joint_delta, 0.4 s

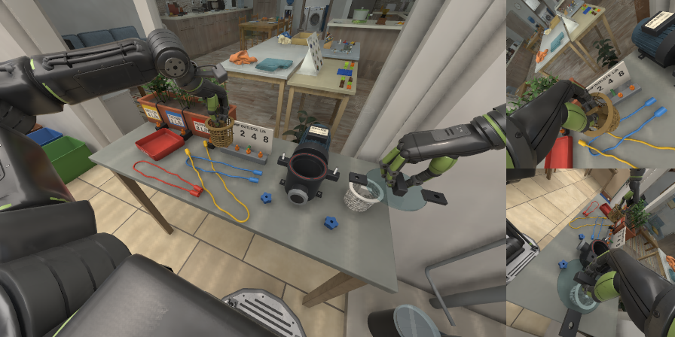R joints 96 51 -75 97 120 -81 -41, 442 -161 195, 0 -1 -100, 0 100 -1, 13, tips 14 31 124, 24 58 126, 6 59 125, -10 43 56, -22 42 51. L joints 137 68 -123 110 86 -66 42, 488 325 202, 0 -1 -100, -100 1 0, 7, tips 15 -36 124, 24 -58 125, 7 -58 125, -10 -42 56, -22 -42 51. Torso joints 311. Base. Head 24 46. Camera 96 34 481, 63 28 -72, 41 -91 0

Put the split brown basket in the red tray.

R500499500499500499500487t504517494i497490496m499493497r500500500l501499501 L475607514416510502312493t501486495i499506498m499508496r500500500l501500500 B500500500
